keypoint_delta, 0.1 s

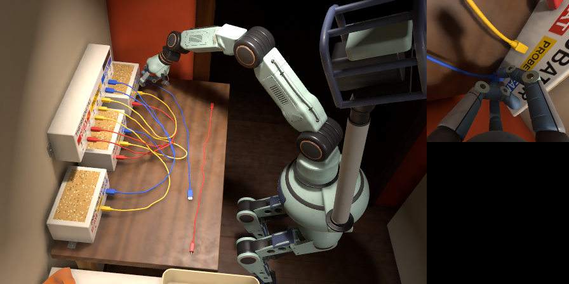R -202 1093 1286, -57 82 4, -82 -57 9, 21, tips 0 28 102, 13 -2 141, -14 -1 141. Base. Camera 1129, 5 74 67, 100 -7 0

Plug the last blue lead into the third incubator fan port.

R499501500487491502513509499t500499499i494501497m506501497 B500500500
